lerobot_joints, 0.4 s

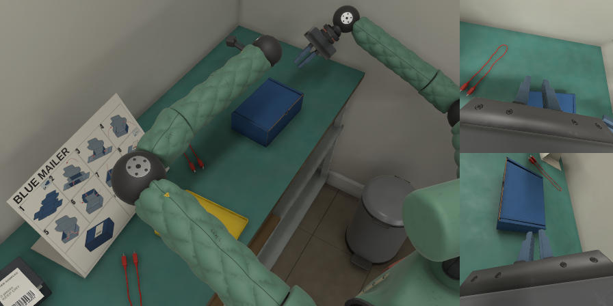R joints 61 58 -42 88 113 -79 -105, 853 -410 154, 20 75 -64, 70 35 63, 12. L joints 103 15 -90 92 64 -85 90, 871 -136 228, 62 2 -78, 15 -98 10, 23. Torso joints 458. Base. Camera 36 543 1127, 50 -40 -77, -62 -79 1
{"right_j1.pos": 61.0, "right_j2.pos": 58.4, "right_j3.pos": -42.0, "right_j4.pos": 88.2, "right_j5.pos": 113.0, "right_j6.pos": -79.3, "right_j7.pos": -105.2, "right_grip.pos": 10, "left_j1.pos": 103.1, "left_j2.pos": 14.8, "left_j3.pos": -90.2, "left_j4.pos": 92.3, "left_j5.pos": 64.3, "left_j6.pos": -85.1, "left_j7.pos": 89.7, "left_grip.pos": 21, "t1.pos": 457.7, "forward.pos": 0.0, "left.pos": 0.0, "turn_left.pos": 0.0}

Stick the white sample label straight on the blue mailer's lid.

{"right_j1.pos": 69.4, "right_j2.pos": 55.4, "right_j3.pos": -49.3, "right_j4.pos": 84.9, "right_j5.pos": 103.8, "right_j6.pos": -88.5, "right_j7.pos": -92.2, "right_grip.pos": 7, "left_j1.pos": 105.7, "left_j2.pos": 21.0, "left_j3.pos": -91.5, "left_j4.pos": 93.6, "left_j5.pos": 65.4, "left_j6.pos": -85.0, "left_j7.pos": 77.7, "left_grip.pos": 21, "t1.pos": 458.6, "forward.pos": 0.1, "left.pos": 0.0, "turn_left.pos": 0.0}
